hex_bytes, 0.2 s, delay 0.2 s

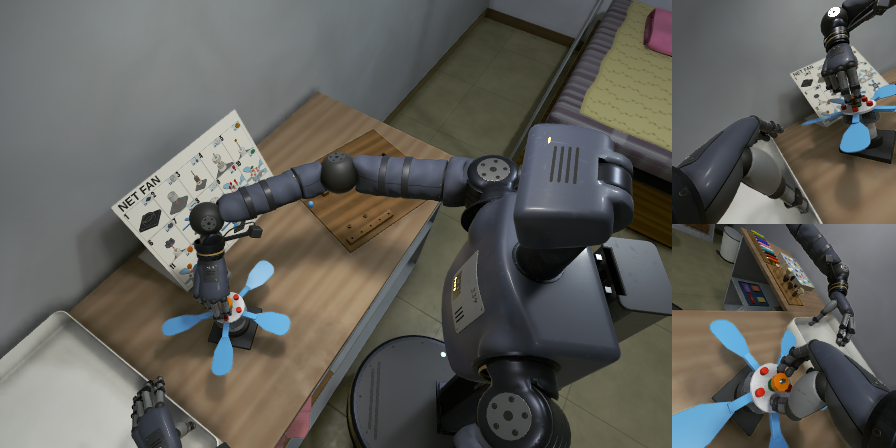R -220 934 412, 0 100 0, 6 0 -100, 35, tips 15 22 124, 24 71 125, 6 72 125, -10 40 66, -21 39 60. L -292 937 182, -10 82 56, 60 50 -62, 96, tips 15 12 123, 21 -106 124, 4 -106 125, -12 -107 122, -28 -104 102. Base. Camera 1088, 4 82 57, 100 -5 0

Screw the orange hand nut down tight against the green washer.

800800800800800800C638098708008007A580080D7A0801800800800800800800800800800800800800000800800800800800800800800800800800800800800800800800800
